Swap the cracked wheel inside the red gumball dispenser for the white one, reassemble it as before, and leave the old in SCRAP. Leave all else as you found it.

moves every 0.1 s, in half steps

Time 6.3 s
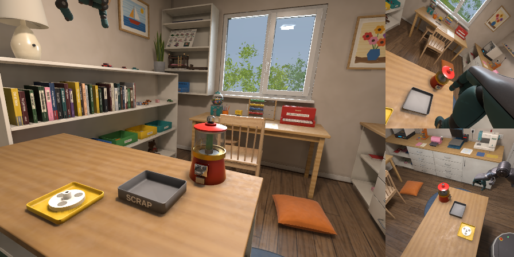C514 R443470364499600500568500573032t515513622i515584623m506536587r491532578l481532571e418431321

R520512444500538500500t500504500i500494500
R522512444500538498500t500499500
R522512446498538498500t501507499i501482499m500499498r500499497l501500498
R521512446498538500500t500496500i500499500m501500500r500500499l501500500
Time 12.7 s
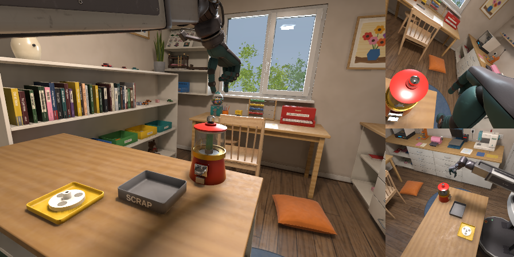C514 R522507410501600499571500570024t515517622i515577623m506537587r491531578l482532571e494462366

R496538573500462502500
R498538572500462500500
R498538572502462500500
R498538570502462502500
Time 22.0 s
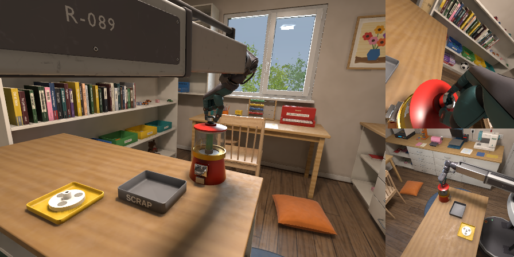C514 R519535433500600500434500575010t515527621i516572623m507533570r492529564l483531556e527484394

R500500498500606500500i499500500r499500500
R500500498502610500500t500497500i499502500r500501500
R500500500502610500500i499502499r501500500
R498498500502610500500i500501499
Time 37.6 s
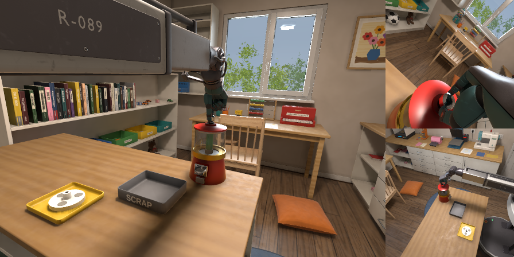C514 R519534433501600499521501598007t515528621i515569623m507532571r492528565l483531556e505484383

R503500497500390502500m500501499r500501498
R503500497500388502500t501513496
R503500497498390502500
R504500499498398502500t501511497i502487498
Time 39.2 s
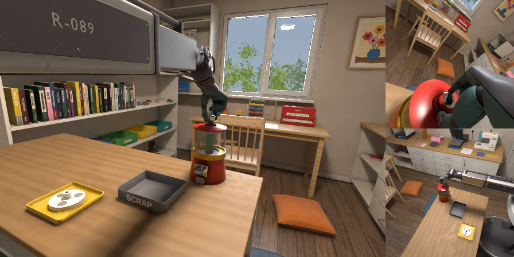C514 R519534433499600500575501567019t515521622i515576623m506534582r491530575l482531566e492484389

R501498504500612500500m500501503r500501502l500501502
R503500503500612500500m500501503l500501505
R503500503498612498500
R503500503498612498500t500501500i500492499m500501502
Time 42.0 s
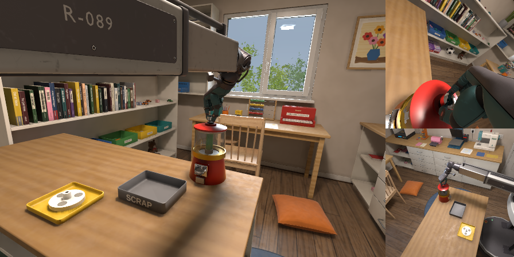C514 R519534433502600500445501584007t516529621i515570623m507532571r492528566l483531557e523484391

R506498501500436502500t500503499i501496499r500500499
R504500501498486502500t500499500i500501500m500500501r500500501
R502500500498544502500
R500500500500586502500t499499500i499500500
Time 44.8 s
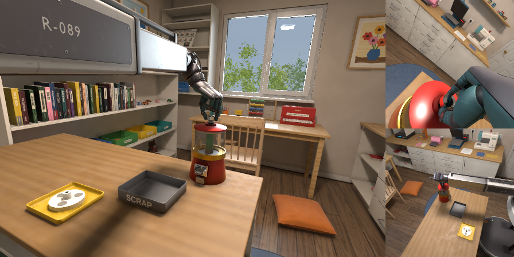C514 R519534434499600499594500467009t516528621i515569623m507534582r492530574l483531565e486484419

R498500498502390500500m500499496r500499496l501499496
R498500498502388500500m500499496r500499496l501499496
R499500496502388498500m500499496r500499496
R499500496502388498500m500499496r500499496l501500498
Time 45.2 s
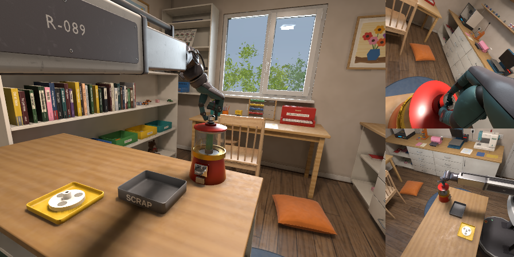C514 R519534434500600499590500545008t516528621i515569623m507533577r492529570l484529561e487484397

R499500496502390500500m500499496r500499496l500501498
R501500496500392500500m500499496r500499496
R503500495500390500500
R503500497500390502500t500511497m500500497r500500496l500501499
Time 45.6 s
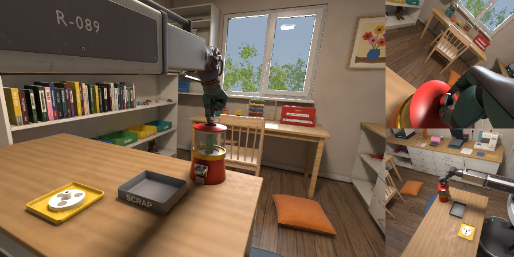C514 R518534433501600499531501595007t516528621i515569623m507532573r492528567l483530558e500484384

R505500497500388502500
R505500497500390502500
R506500499500388502500
R506500499500390502500
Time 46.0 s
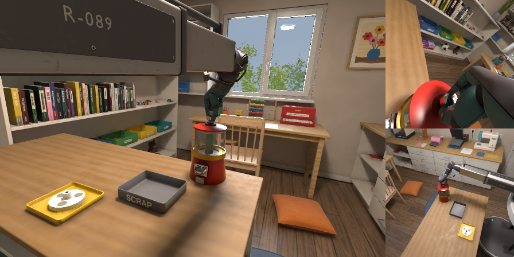C514 R519534433501600499463501593008t516528621i515569623m507532571r492528565l483531557e519484388

R506500499500398502500t500509498i502486498m500500499
R504500499500436502500t500503499i501495499r500500499
R504500499498484502500t500500499i500501500m500500501r500500501
R502500500498542502500t499500500m500500501r499500500
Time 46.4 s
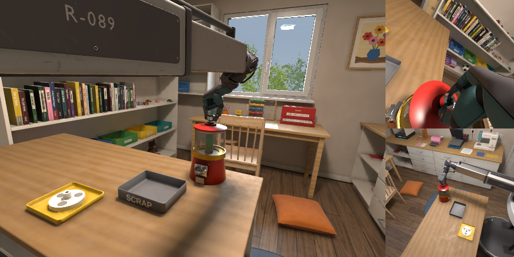C514 R519534433500600500428500570009t516527621i515571623m507532571r492528566l483531557e529484396

R502500500500586500500t500499500i500501500r500500499
R500500498500608500500t500499500i500501500r500500499
R500500498502610500500t500497500i500503500
R500498500502610500500t500495500i500504499m500501503r500500503l500500503
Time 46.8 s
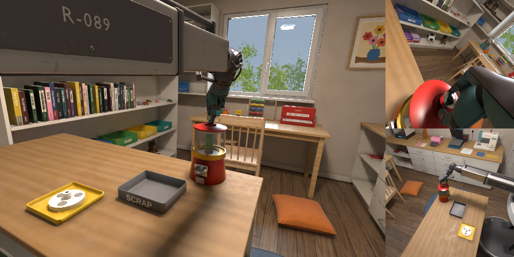C514 R519534433500600499495501600013t515525621i515574623m507532571r492528566l483531557e514484385

R498498500502610500500r500501506l500500504
R498498502502610500500t500496501i500501500m500502510l500500509
R498498502502610498500m500503509r500500505l500500505
R499498504500610498500m500501505r499502505l499501505
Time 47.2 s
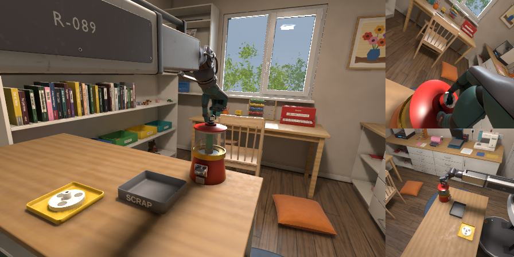C514 R518534433499600500568501573020t515520622i515576623m507535581r492529573l483531564e496484386

R499498504500610498500m499501503r499502505l499501504
R501498504500610498500m499501503l500502504
R503500503500610498500l500501504
R503500503500612498500m500501503r500501501l500501502
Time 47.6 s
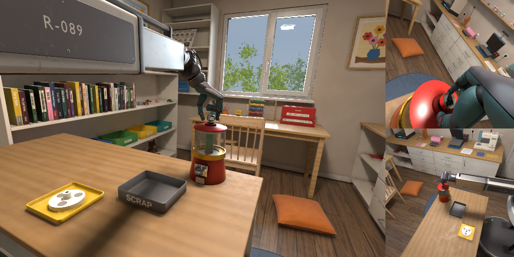C514 R518534434499600501600501503020t515520622i515575623m506536584r491531577l482532569e485484402

R503500503498612498500t500503500i500494500m500501503l500500502
R501498504498612500500t500506500i500490500
R503498503498602500500
R502498502498564500500t500505500i500497500
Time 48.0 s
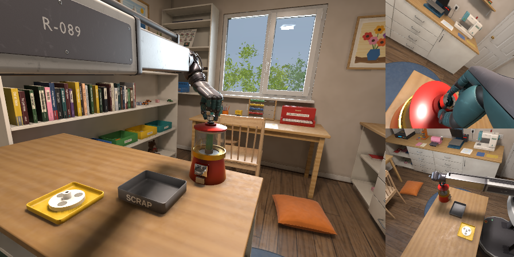C514 R519534434500600501575500434013t516525622i515570623m506536587r491532578l482532570e488484423

Rt500505500
Rt500503499i500494499
Rt500507497i501487498m500499498r500499497l501500499
R500500500498498500500t501512495i502481496m500498496r500499496l501499496
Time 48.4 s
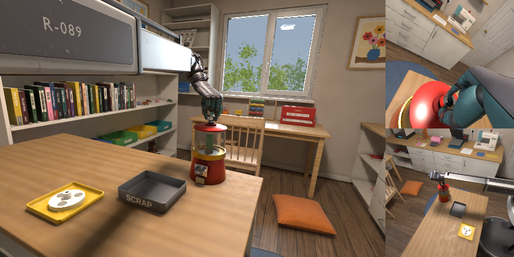C514 R519534434500600500573500431010t516527622i515569623m506536586r491531577l482532569e489484426

R498500500498490500500t500513495i502481496m500498496r500499496l502499496
R498500500500454500500m500498496r500499496l502499496
R498498498500414502500t500513496m501498496r500499496l502500496
R497498497500394500500m501499496r500499496l501499496
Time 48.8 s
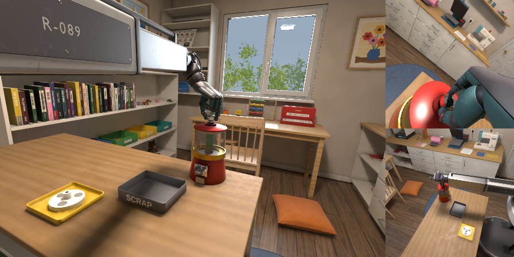C514 R519534434500600500590500457008t516527621i515568623m506534581r491530573l483531564e486484418

R497498497500390498500m500499496r500499496l501499496
R497498497500390498500m500499496r500499496l500499496
R497498497500388500500m500499496r500499496
R499498496502388500500t498513496m500499496r500499496
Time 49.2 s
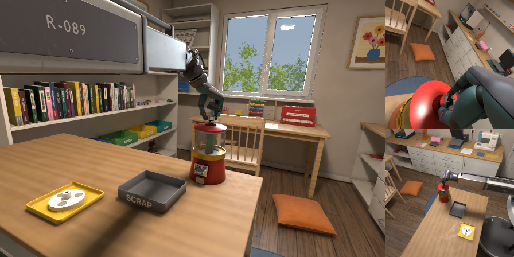C514 R518534434500600499590501544008t517528621i515569623m507533576r492529569l483530559e486484397

R501500496502390500500m500499496r500500496l500501499
R501500496502390500500m500499496r500500496l500501499
R503498495500390500500
R505498495500390500500t499512497i503481496m500500497r500500496
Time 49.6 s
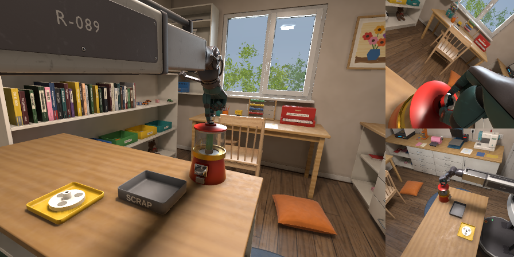C514 R518534434501600499531501595007t516528621i515569623m507532572r492529566l483531557e500484384

R505500497500390502500
R505500497500390502500
R506500499500390502500
R506500499500390502500
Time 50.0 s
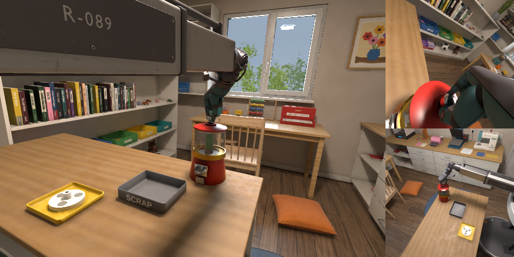C514 R518534433501600500454501589007t515528622i515568623m507532570r492529564l483531557e519484388

R506500501500396502500t500509497i502486497r500500499l501500500
R506500501500436502500t500503499i501496499l501500500
R506500501500486502500t500501500i500501500r499500500l500500501
R504500499498542500500t499500500i500501500r499500500l500500501
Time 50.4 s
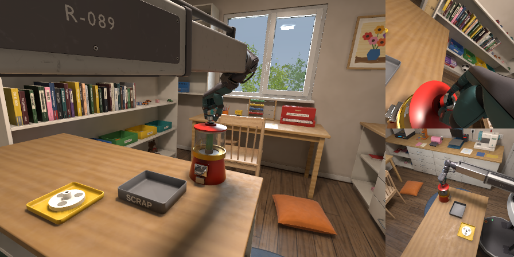C514 R519534433500600501429500570009t516527622i516571623m507532570r492529564l483531557e529484396

R502500500498586500500t499499500i500501500r500500499
R500500498500606500500r500500499
R500498498502610500500t500497500i500502500
R500498500502610500500t500494500i500504500m500500503r500500503l500500504
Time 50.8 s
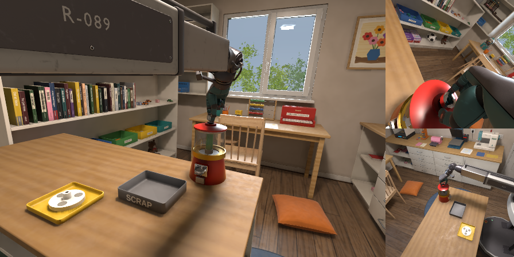C514 R519534433499600499496501600012t515525622i516574623m507532570r492529565l483531557e515484385

R498498502502610500500i499504500m500501507r500501507l500500505
R497498503502610498500i499502500m499503510r500501505l500501510
R498498502502610498500i500499500m499504510r500500503l500501505
R499498504502610498500m499503509r500501503
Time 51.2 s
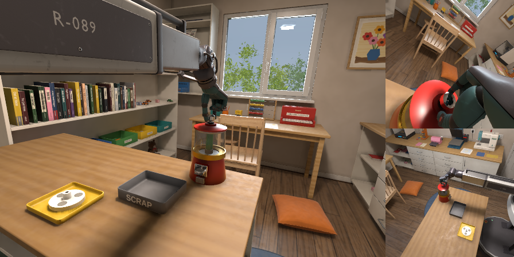C514 R518534433499600500560501580019t515521622i515576623m506534580r492529571l482531564e496484386

R501500504500610498500m500501506r499501503l500501502
R501498504500612498500m500501504l500501503
R501498504498612498500r500501503
R503498503498610498500r500501503l500501502
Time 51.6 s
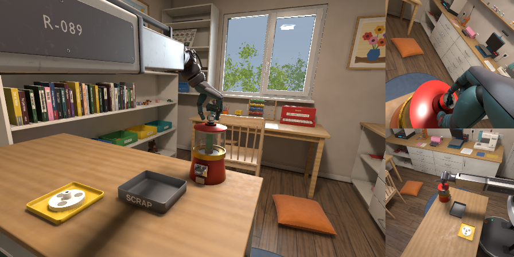C514 R518534434499600501600501502020t515521622i515575623m506536586r492531575l482532567e485484402

R503500503498610498500t500501500i500498500r500501503l500500504
R503500503498610500500t500504500i500495500
R503500503498602500500i500495500
R502500502498566500500t500504500i500494500
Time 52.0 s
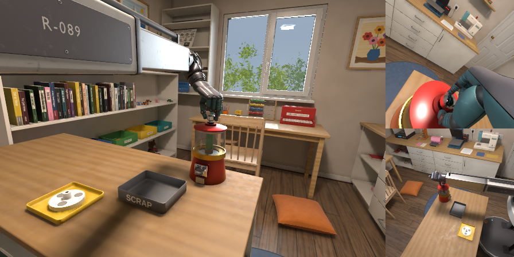C514 R519534434500600501575500434015t516524622i515572623m506536586r491532578l481532570e488483423

R502498500496526501500t499503500i499499500
Rt499503500
Rt500503500
R500500500500500500500t500504500
R500500500500498500500t500503499i501491499l501500500
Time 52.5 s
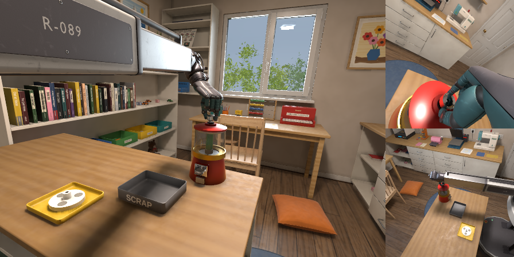C514 R519534434500600500572500430012t515526622i515572623m506536586r491532578l481532570e489483427

R500500500500488500500t501508498i502485498m500499497r500499496l501500498
R500500500500450500500t501513495i503480496m500498496l502499496
R500500500500412500500t501514496m500498496r500499496
R498500498500394500500m500498496r500499496l502500496
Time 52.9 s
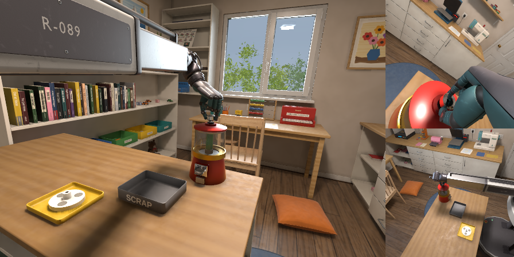C514 R519534434500600499591500458009t516528621i515569623m506535583r492531575l483531567e486484418

R498500498500390500500m500498496r500499496l502500496
R500500498502390500500t500513496m500499496r500499496l501499496
R500500498502390500500m501499496r500499496l501499496
R500500498502390500500m501499496r500499496l500499496
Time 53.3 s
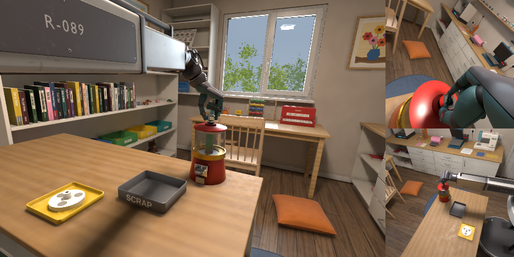C514 R518534434499600499594501535008t515528621i515569623m507533578r492529571l483530562e487484397

R502500498502390500500m500499496r500499496
R502500498502390500500m500499496r500499496l500500498
R503500497502390500500t502513496m500499496r500500496
R503500497500390500500
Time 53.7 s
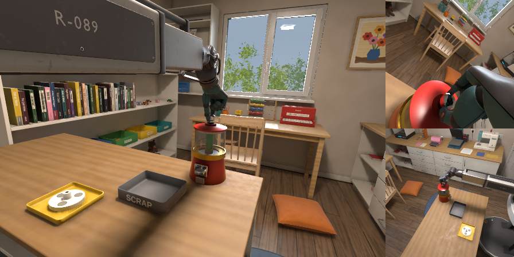C514 R518534433500600499540501591007t515528621i515569623m507532574r492528567l483530558e500484384

R503500497500390502500m500500497r500500497l501501499
R504500499500390502500
R504500499500390502500
R504500499500390502500
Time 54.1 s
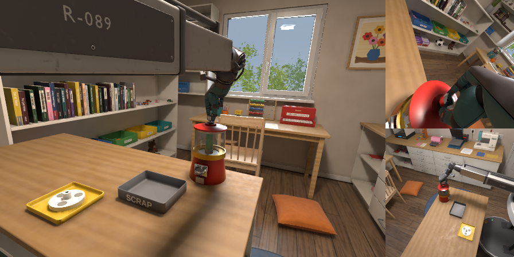C514 R519534433501600499472501596008t515528621i515569623m507532571r492528565l484531557e519483388

R504500499500398502500
R504500501500432502500
R502500500498474502500
hold
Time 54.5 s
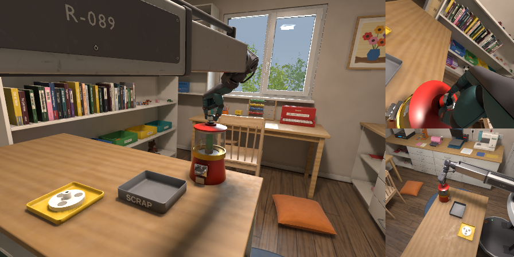C514 R519534433500600500424500565008t516528621i515569623m507532571r492528565l483531557e529483397

R502500500t500509498i501487498m500500499r500500498
R502498500t501511497i502484497
R502496500t501509497i502486497
R502494500t501508498i502488498
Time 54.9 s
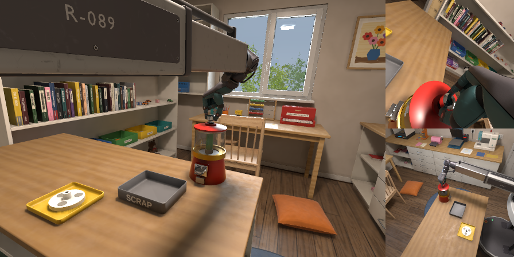C514 R519534433500600500424500564008t515527622i515569623m507532570r492528565l483531556e529483397

R502490500t501510497i501486498
R502490500t501512496i501485497
Rt501508498i501490499
Rt501506498i501493499m500501501r499501499l500500502
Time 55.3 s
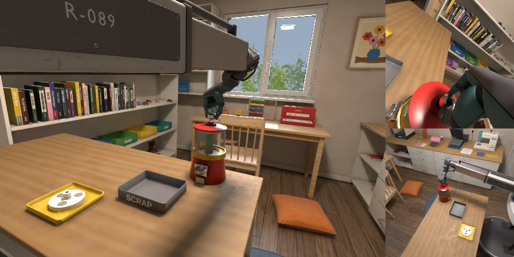C514 R519532433500600500424500565009t515526622i515568623m507532570r492528564l483531556e530482397

Rt501507498m500501503l500500503
Rr499501500
R500498500t500508498
R500490500500510500500
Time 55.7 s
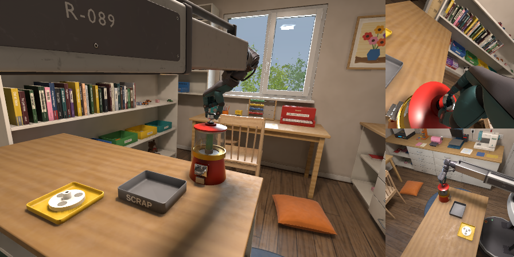C514 R519532433500600500424500565010t516525622i515568623m507533573r492529566l483531558e530482397

R502482500500522500500
R508478498500530500500
R520482496500534500500t501510498i501492499r500500499
R543492490500534500500t501511497i501490498m500500499r500500498l501500501
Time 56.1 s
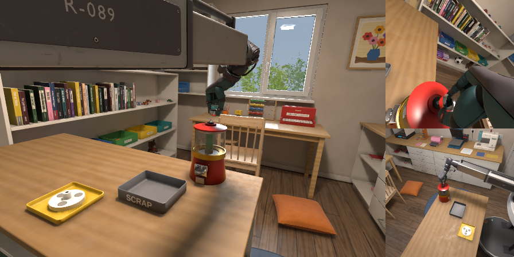C514 R522528433500600500440500580010t515525622i515568623m507533573r492529566l483531558e528479393

R566502483502534500500t501513497i502489498r500500497l501500500
R581508479502536500500t501514496i502487498m500499498
R585512479500536500500t501516495i502485497l501500499
R585520479500536500500i502484497
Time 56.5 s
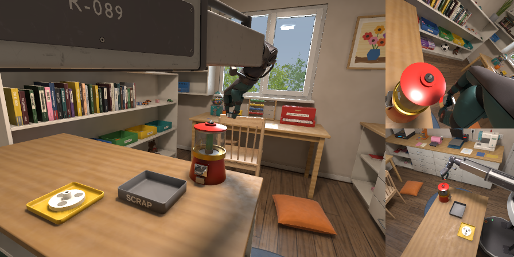C514 R539530428499600500463500593008t516526622i515568623m507532571r492529565l483531557e536480385

R583530479500534498500m500500499
R576550483500532498500
R564570485500526498500
R541590491500518500500
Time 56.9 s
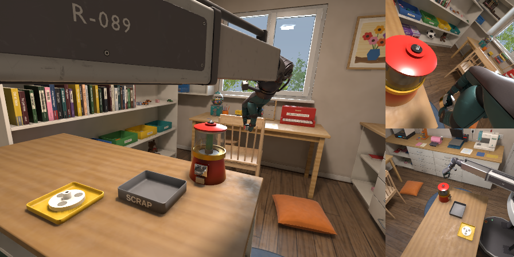C514 R554542425500600500484500599008t515526622i515568623m507532570r492529564l483531556e545489379

R521598495500510500500
R508604500
R502604502
R500606500
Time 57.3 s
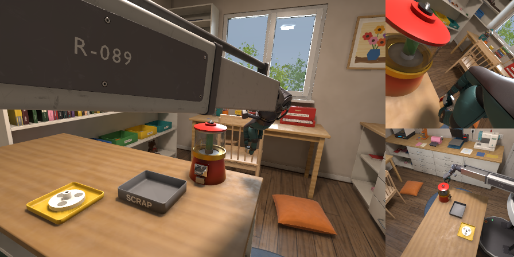C514 R555564424499600500486500599008t515526622i515568623m507532570r492529564l483531556e547507379

R498604500
R500600500
R500594502
R500576500
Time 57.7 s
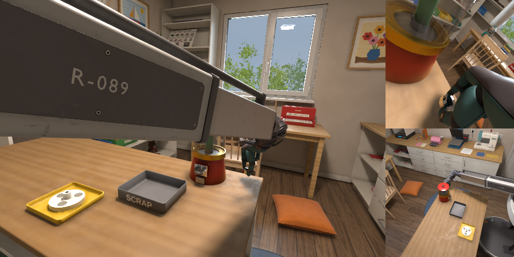C514 R555585424499600500486500599008t515526622i515568623m507532570r492529564l483531556e547526379

R500554500
R500536500
R500524500t501510497i501489498r500500498
R498510500t500506499i500493499l500500501
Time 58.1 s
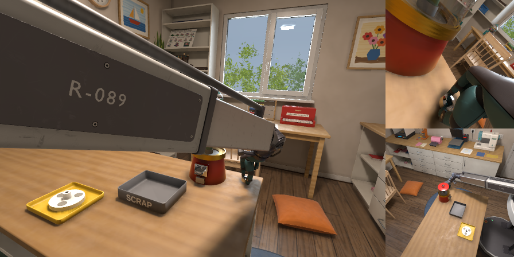C514 R555592424500600500486500599009t515526622i515568623m507532570r492529564l483531556e547534379

Rt500507498m500500502r500500499l500500502
Ri501493499r499501500l501500503
Rm500500503l501500503
Rt501506499i501495500m500500501
Rt500502500i500498500m500500499r500500499l500500499
Rt500499500i500499500
R502500502t500499500i499500500
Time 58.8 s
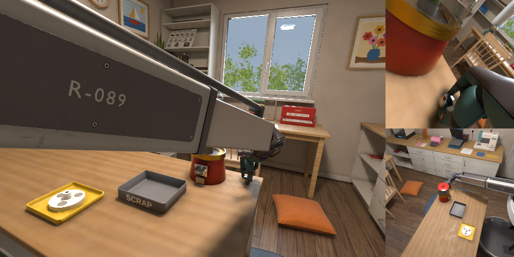C514 R555592424500600500486500599011t515525622i515569623m507532572r492529565l482531557e547534379

Rt500499500i500501500
R500498500t500499500
Rt500497500i500503500
Rt500493500i500508500m500501503r500500503l500500504
